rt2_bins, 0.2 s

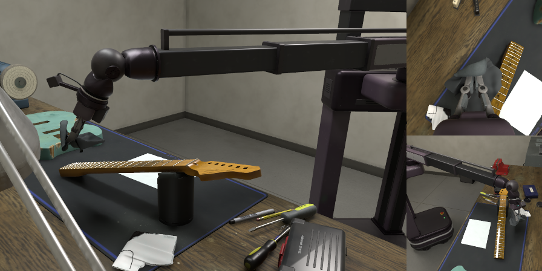R 495 -1097 183, -5 -49 -87, -99 10 0, 2. Camera 1304 -842 484, -94 6 -34, 5 100 3

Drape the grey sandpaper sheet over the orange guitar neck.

0 125 153 123 143 121 106 239
